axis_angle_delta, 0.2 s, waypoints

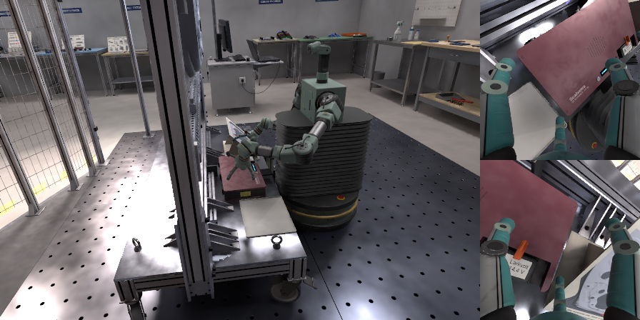R 488 -214 472, 71 0 -70, 0 -100 0, 142, tips 0 -82 147, 71 41 147, -71 40 147. L 546 217 516, 10 -52 -85, -4 -86 51, 142, tips 0 82 146, 71 -41 147, -71 -41 147. Base. Camera 676 1656 1306, -8 -89 -44, -99 11 -4

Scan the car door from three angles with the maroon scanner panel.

right position: 0.8 -1.8 -0.8; rotation: -0.46 -0.84 0.28 0.1; thumb: 0.0 0.0 0.0; index: -0.1 0.0 -0.1; middle: 0.0 0.0 0.0
left position: 0.0 0.0 0.0; thumb: 0.0 -0.1 0.0; index: 0.0 0.0 0.0; middle: 0.0 0.0 0.0
base: 0.0 -0.1 0.0
